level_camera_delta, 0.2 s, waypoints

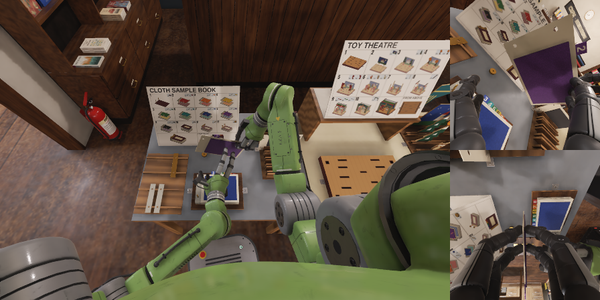R 65 625 389, -34 94 -1, 1 0 -100, 0, tips 19 -9 146, 18 7 146, -18 7 146, -18 -9 146. L -36 677 327, -3 31 95, 64 -72 26, 126, tips 18 81 143, 18 -81 143, -18 -81 142, -18 81 143. Base. Head -10 60. Camera 1651, 0 87 50, 100 0 0

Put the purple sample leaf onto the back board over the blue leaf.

R500500500500500500500t500513494i500481491m500481490r500518491 L512488509522497476499t500501500i500500500m500500500r500500500 B500500500
